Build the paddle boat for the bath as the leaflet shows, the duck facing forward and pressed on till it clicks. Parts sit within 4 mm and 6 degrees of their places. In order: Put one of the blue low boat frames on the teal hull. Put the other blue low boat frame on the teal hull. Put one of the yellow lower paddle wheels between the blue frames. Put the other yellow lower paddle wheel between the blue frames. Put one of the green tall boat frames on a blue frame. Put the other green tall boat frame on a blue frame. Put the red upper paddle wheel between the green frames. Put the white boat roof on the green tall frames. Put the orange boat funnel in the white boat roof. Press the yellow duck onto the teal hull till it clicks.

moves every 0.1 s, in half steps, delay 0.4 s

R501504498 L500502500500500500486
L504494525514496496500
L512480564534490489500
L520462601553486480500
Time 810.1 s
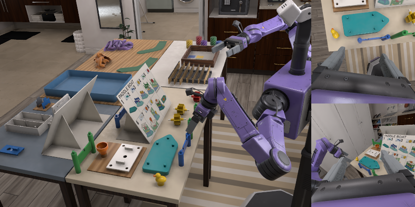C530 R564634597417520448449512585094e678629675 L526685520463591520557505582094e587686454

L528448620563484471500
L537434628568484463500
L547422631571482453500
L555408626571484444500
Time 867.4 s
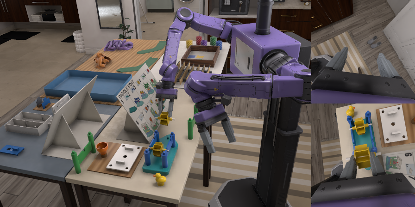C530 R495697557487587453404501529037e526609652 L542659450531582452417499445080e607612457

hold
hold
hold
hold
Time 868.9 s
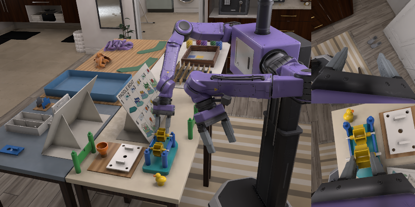C530 R491709546486587452404500529037e524620640 L542659450531582452417499445080e607612457

R499516502
R500514500
R500514500
R500512500
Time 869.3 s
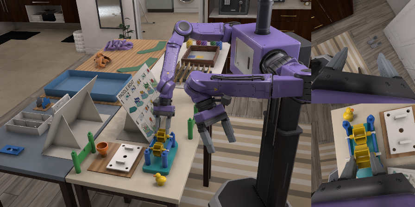C530 R491711546486587452404500529037e524621639 L542659450531582452417499445080e607612457

R500514500
R500514500
R500514500
R500514500
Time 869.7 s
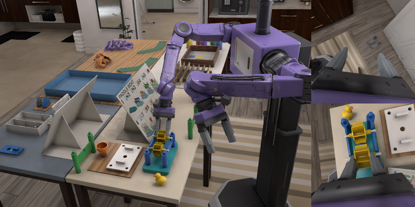C530 R491713546486587452404500529037e524622639 L542659450531582452417499445080e607612457

R502514501
R502510501
hold
hold
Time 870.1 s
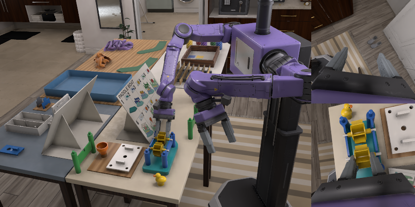C530 R491715546486586452404500529037e524623639 L542659450531582452417499445080e607612457

hold
R502502501500500500510
R502502501500500500508
R500502500
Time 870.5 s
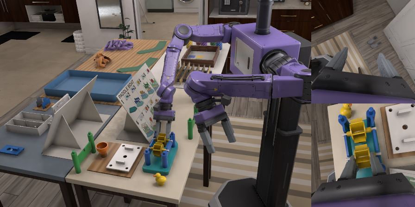C530 R491717546486586452404500529037e524624638 L542659450531582452417499445080e607612457

hold
hold
hold
hold
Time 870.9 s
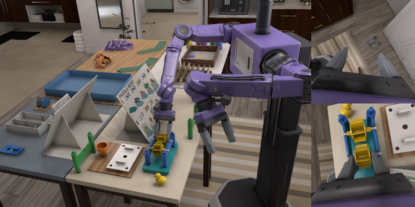C530 R491717546486586452404500529045e524624638 L542659450531582452417499445080e607612457

hold
R501500503
R501490503
R501478505
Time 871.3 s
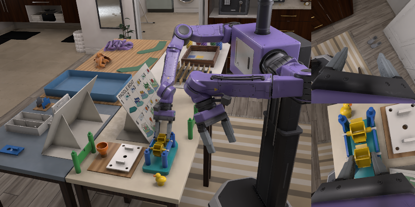C530 R491717546486586452404500529045e524624638 L542659450531582452417499445080e607612457

R503454511
R504436516500500500535
R505426512
R503432506
R502448501
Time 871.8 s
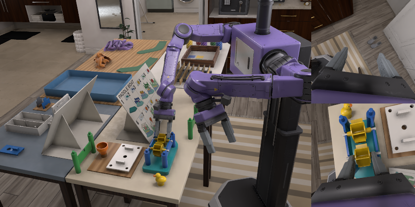C530 R491715547486586452404500529045e524623639 L542659450531582452417499445080e607612457

R498466499
R501484498
R500494500
hold
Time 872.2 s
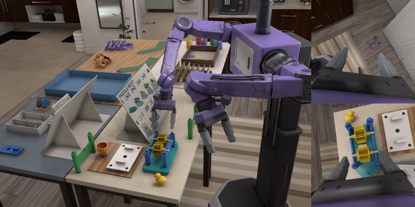C530 R492703549485586452404500529080e525615644 L542659450531582452417499445080e607612457

hold
hold
hold
B507500502
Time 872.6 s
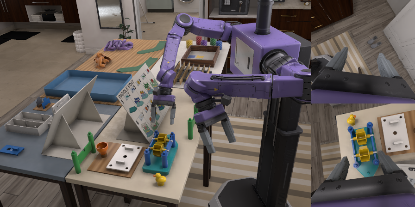C530 R492698549486586452404500529080e525613645 L542659450531582452417499445080e607612457

B519500504
B533500508
B544501512
R490510497 B554501515
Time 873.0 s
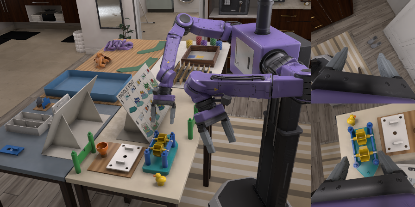C530 R492698549486586452404500529080e525613645 L542659450531582452417499445080e607612457

B560501515
B563501514
B563501515
B559501514
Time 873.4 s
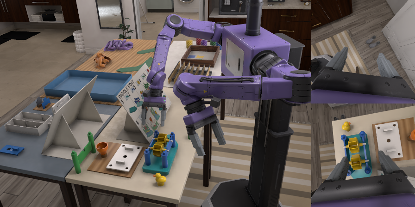C530 R478697543487586451404500526080e512613641 L531659445532582453418499443080e597612455

B552501512
B543501509
B532500506
B518500503
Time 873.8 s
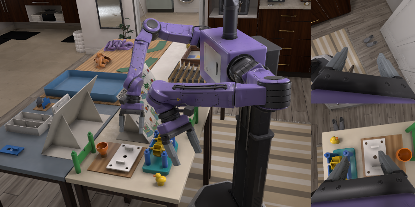C530 R454698532489586451402500522080e484613631 L511659437534582454421499439080e577612449

B506500505
B500500517
B499500534
L505504496 B499500550
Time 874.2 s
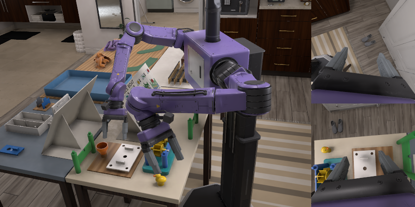C530 R438698524491587451402501520080e464613624 L497660430536582456422500437080e563612445

R500504493 L501506494 B500500560
Re505490496 B500500562
L502502501 B500500556
B500500543
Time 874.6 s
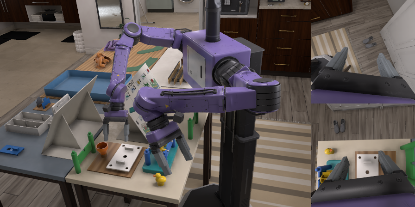C530 R443698516494586450401500513080e460613618 L508658427538582458427499432080e568612444

B500500526
L494500503
R494504503 L490502501
hold
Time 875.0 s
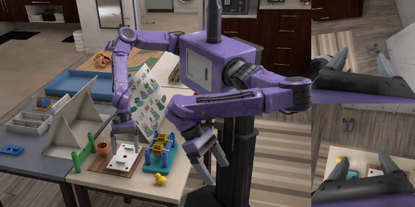C530 R455698495502587450400500495080e455612599 L536659419545582465440499420080e592613447

hold
hold
hold
hold
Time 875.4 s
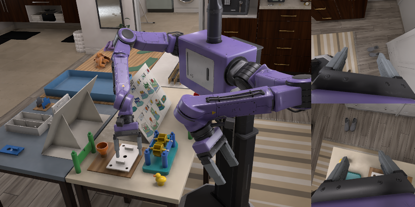C530 R457698492504586450400500493080e455612594 L540659418546582466442499418080e598613449

hold
R487502511500502500500
R471502523
R445500544498506499500
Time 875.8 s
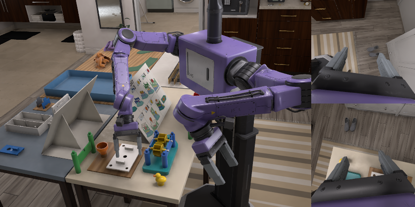C530 R458698492504586450400500493080e454612594 L540659418546582466442499419080e597612448

R423500562498510499500
R402500578497516501500
R394500584497520501500
R387500588496522500500
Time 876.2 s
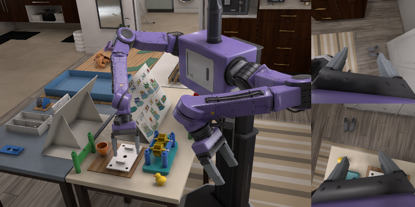C530 R454698495503586450400500494080e454612596 L540659418546582466442499419080e597612448

R389500589496524500500e490498582
R387502588496524500500
R387504588497524501500
R387508588497522501500
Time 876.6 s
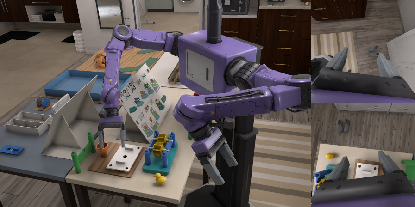C530 R437697509498585448400500504080e450613609 L540659418546582466442499419080e597612448

R391514585497520501500
R403522576497516501500
R420526563497514501500
R446530543
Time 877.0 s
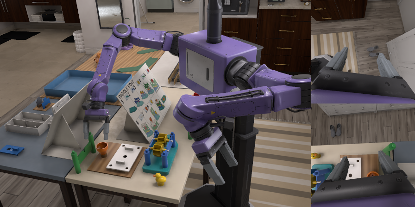C530 R416697525490584446402501519080e448615624 L540659418546582466442499419080e597612448

R470528524499506502500
R488520509
hold
hold
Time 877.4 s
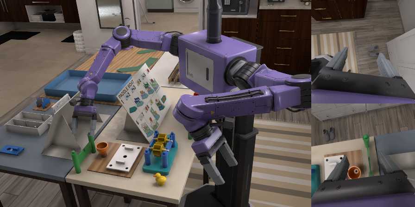C530 R399701539485583446404501529080e447620633 L540659418546582466442499419080e597612448

R500502500
hold
R499504497500500500460
R497512485500500500460
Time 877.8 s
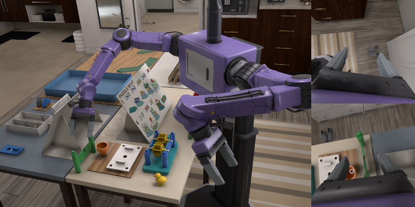C530 R397704541483583446405500530080e447623634 L540659418546582466442499419080e597612448

R493526468500500500460
R490552453502500501489
R489574447
R492584458
R494578478
